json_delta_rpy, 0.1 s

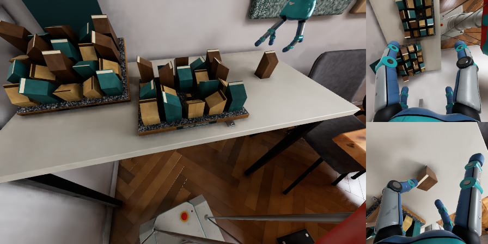R 474 -545 122, 1 0 -100, -99 12 -1, 53, tips 0 -33 123, 93 0 112, 0 33 123, -97 0 108. L 449 14 516, 0 0 -100, -89 -45 0, 126, tips 0 73 123, 73 0 123, 0 -73 123, -73 0 123. Base. Head -23 50. Camera 148 -30 282, 59 -25 -77, -39 -92 0

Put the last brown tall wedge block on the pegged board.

{"right": {"position": {"x": 0.8, "y": 0.0, "z": -2.7}}}
